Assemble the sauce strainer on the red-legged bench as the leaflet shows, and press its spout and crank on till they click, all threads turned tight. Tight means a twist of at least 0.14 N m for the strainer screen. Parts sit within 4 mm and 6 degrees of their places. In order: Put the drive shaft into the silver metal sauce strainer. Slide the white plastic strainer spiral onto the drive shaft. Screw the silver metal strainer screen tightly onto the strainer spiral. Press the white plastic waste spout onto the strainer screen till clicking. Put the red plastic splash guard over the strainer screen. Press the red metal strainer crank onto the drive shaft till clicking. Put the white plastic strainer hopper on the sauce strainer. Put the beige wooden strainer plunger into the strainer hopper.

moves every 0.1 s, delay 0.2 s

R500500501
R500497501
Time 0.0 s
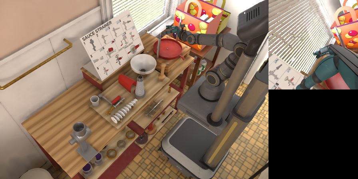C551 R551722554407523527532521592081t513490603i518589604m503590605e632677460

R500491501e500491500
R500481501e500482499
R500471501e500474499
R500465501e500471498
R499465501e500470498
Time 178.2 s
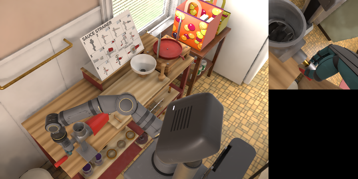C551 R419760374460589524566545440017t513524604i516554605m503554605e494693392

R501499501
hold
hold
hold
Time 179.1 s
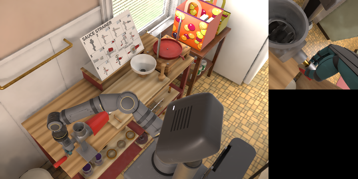C551 R419760374459588522565545439017t512524604i516554605m503554605e495692393

R502499502
Rt501524491
hold
R502499502
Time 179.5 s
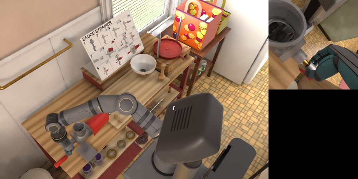C551 R419760374461589524566546441017t512524604i516554605m503554605e494693392

hold
hold
hold
hold
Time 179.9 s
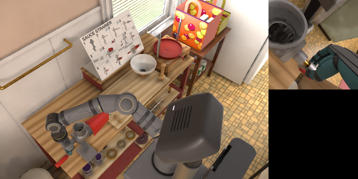C551 R420760374461589524566546441017t510524604i516554605m503555605e494692392

R501499500499502500500t504524491m501491497
R501499500499503500500
R501499500499505500500
R501499501500505500500
hold
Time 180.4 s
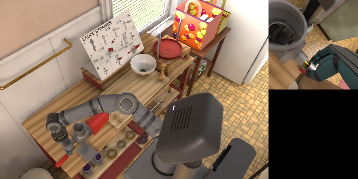C551 R420760374461589524565545439017t510524604i516554605m503555605e494692392

hold
R501499502500501500500t505524491m500491496
R502499502
R502499503
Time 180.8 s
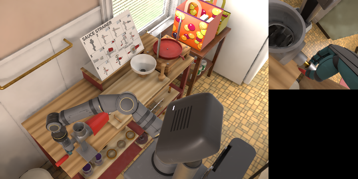C551 R420760374462589526563545437017t510524604i516554605m504555605e495692392

R503499503
hold
hold
hold
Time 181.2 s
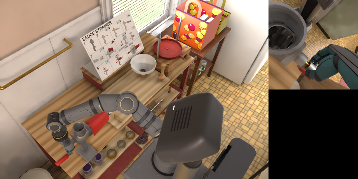C551 R420760375462589526563545437017t511524604i516554605m503555605e495692392

hold
R502499502
hold
R503499503
R503499503
R504499504
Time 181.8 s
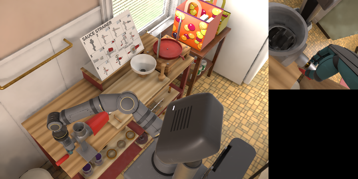C551 R421760375462589526563545437017t511524604i516554605m503555605e495692393

R504499505
hold
R504498505t506524491i501481492m500492497
hold
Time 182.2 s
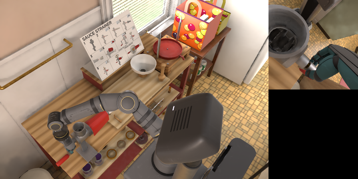C551 R421760376462589526563545437017t510524604i516553605m503555605e496691393

hold
Rt507524491i497483493
hold
Rt510526490i497486495m501489496
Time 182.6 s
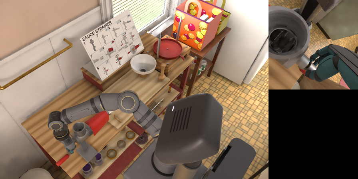C551 R422760376462589526563545437017t510524604i521553605m503555605e496691393

hold
hold
R501499500
R500499500
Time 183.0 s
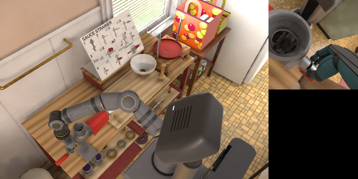C551 R422760377462589526563545437015t509525604i520549605m502556606e496691394

R499499499t511526490i497485494
R498499497
R497499496
R496499495
R495500494
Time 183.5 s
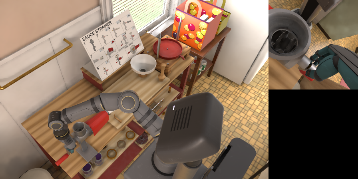C551 R422760376462589526563545437015t510525604i520549605m502556606e496691393

hold
Rt511525489i496484492m501488495
hold
hold
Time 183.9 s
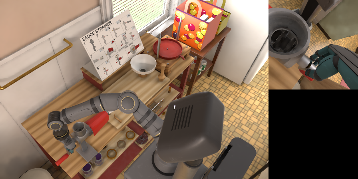C551 R421760376463589526563545437015t511526604i521550605m503556606e495692393

R498499496
R499499498
R501499499
R501499500
R501499500497501498500
R500499501494501495500
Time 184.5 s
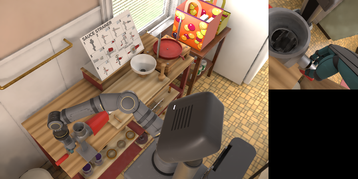C551 R421760376463589526563545437015t512525604i521549605m503556606e495691393

R499499501492501492500
R499499501491501491500
hold
hold
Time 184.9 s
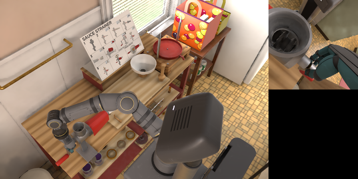C551 R422760377466591523565540435015t512525604i520549605m503555606e495693393

R500499499498500498500t511525489m501487495
hold
hold
hold
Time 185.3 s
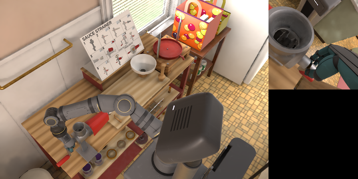C551 R421760377471594518567533433015t513525604i520549605m503555606e492696393

Rt506520493i497487495m501491496
Rt502507498i499496499m500497499
Rt499500500i500501500m500501500
Rt500499500i500501500m500501500
Rt500499500i500502500m500502500
Rt501498500i500502500m500502500
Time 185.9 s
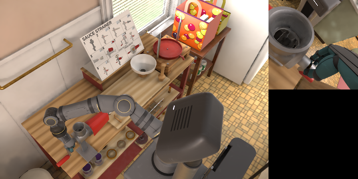C551 R422760377472594518567533434017t515524605i520550605m503556606e492697392

Rt500495500i500508500m500505500
Rt499490500i500516500m500510500
Rt498490500i499519500m500508500
Rt498493500i497514500
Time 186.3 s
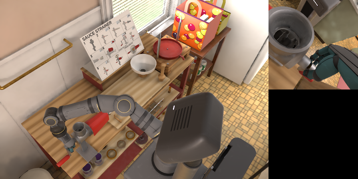C551 R422760377472594518567533433022t515521605i521552605m503559606e492697392

Ri497503500
Rt499499500m501500499
Ri499497500
hold
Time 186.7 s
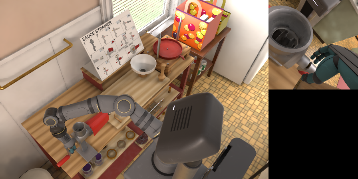C551 R421760376472594518567533433044t513512605i518570605m503567606e492697392

hold
R504487499
R506473498501502501500
R504458508504510505500
R501451521508518510500
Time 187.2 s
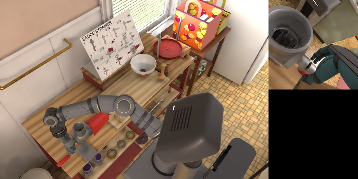C551 R422759376472594518567533433043t513512605i517567605m504567605e492696392

R495451535512526514500e526469502
R492455545515531516500
R491462551515534517500
R491468555514535517500
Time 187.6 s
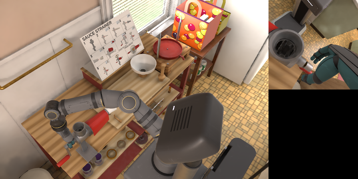C551 R422747380468591528555541427043t513512605i517567605m504567605e498688392

R494475558512536518500
R496480560510537518500
R499485562508538518500
R502488563506538518500
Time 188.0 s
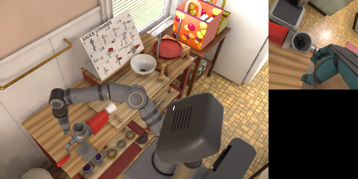C551 R419736396468579552519559421043t513512605i517567605m504567605e504681392

R506490565505538518500
R509491566504538519500
R512491568503537520500
R515492569502537521500
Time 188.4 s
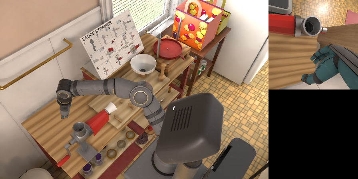C551 R419732415478570568478564427043t513512605i517567605m504567605e510677393

R519492570501536522500
R522493570501536523500
R526493570500535523500
R529494570500535524500
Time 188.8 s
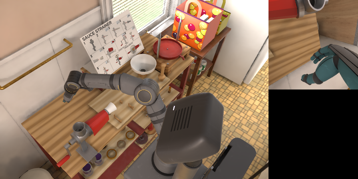C551 R423729435492565575440557444043t513512605i517567605m504567605e515675393

R534494570499534525500
R538495569499533526500e517496504
R543494569499533527500
R547495567499532528500
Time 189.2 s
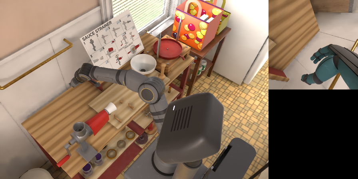C551 R431728456504565576413539471043t513512605i517567605m504567605e519673394

R551496566499531529500
R555497564498530529500
R559497561498528530500
R562499558498527530500
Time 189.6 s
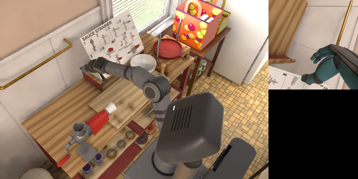C551 R444726476510568573401512502043t513512605i517567605m504567605e524672395

R566500555499526530500
R569502551499525530500
R572504547499524531500
R575506543498522531500
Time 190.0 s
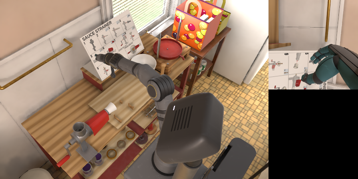C551 R462726493509573568406483530043t513512605i517567605m504567605e527671396

R577510538498521531500
R578515533497520530500
R577524526496519528500
R574533520495517527500
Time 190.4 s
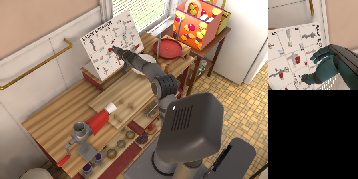C551 R483728507501576565426457551043t513512605i517567605m504567605e533672398

R569544512493515524500
R563553506492513521500
R558559501490512519500
R552563499490511517500
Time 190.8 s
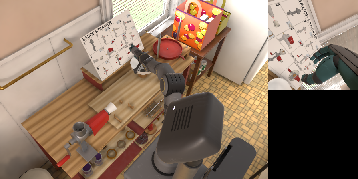C551 R504736514491578562451442565043t513512605i517567605m504567605e541675403

R540559499492508513500
R527552499494506508500
R514536500497503504500
hold
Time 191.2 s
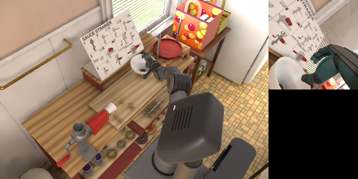C551 R520754514483581556470442575043t513512605i517567605m504567605e549682409

hold
hold
hold
hold
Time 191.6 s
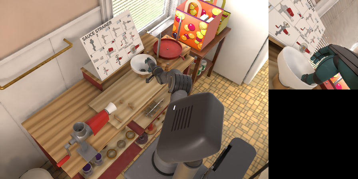C551 R524763514481582554474443578043t513512605i517567605m504567605e551686412

hold
hold
R499500499
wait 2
R499500500
R499500500
hold
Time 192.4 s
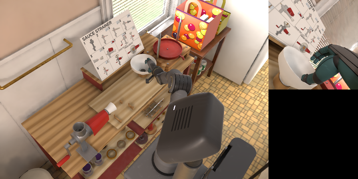C551 R523763513481582554474443578043t513512605i517567605m504567605e550686412

hold
R500509500t500501500
R500519500t500508499i500495500m500498500
R500530500t500502500i500498500
R500536501t500507499i500496500m500497500
R500535501t500499500i501500500m500499500
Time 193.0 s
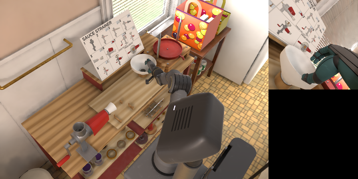C551 R523766513481582554474443578038t513515604i517565605m504566605e550687413

R499530501
R499520501
hold
R500504500
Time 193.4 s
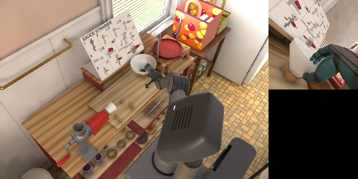C551 R523776514481582554474443578036t513516604i518564605m504564605e550694417

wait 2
Rt500502500i499498500m500498500
Rt500504500i499496500m500496500
Rt500504500i500496500m500496500
Rt500504500i500496500m500496500
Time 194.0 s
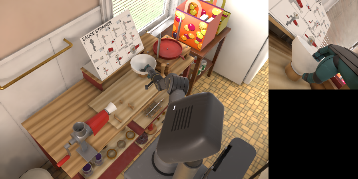C551 R523778514481582554474443578036t513515604i518564605m504564605e550696418

Rt500504500i500496500m500496500
Ri500496500m500496500
Rt500503500i500496500m500496500
Rt500504500i500496500m500496500
Ri500496500m500496500
Rt500504500i500496500m499496500
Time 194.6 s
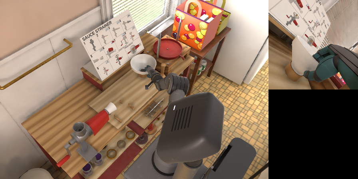C551 R523778514481582554474443578022t513522604i518557605m504556605e550696418

Rt500504500i500496500m499496500
Rt500504500i500496500m500496500
Rt500504500i500496500m500495500
Rt500504500i500496500m500495500
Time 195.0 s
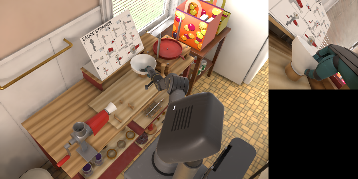C551 R523778514481582554474443578013t513526604i518552605m503552605e550696418

Rt500504500i500495500m500495500
Rt500505500i500495500m500495500
Rt500501500i500495500m500496500
Rt500506498i500496498m500499499
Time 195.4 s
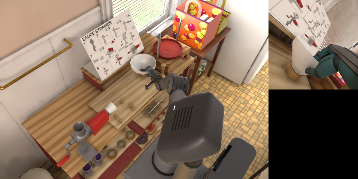C551 R523778514481582554474443578004t513530605i518547605m503546605e550696418

Rt502520491i499489494m501495496
Rt504532482i498483489m501491494
Rt505532481i498482489m501489494
Ri498481489
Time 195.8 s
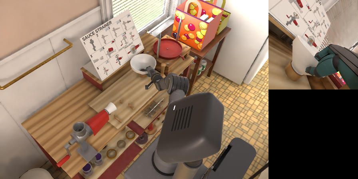C551 R523778514481582554474443578000t513532604i518542604m503544605e550696418

Rm500489494
hold
hold
R500489500
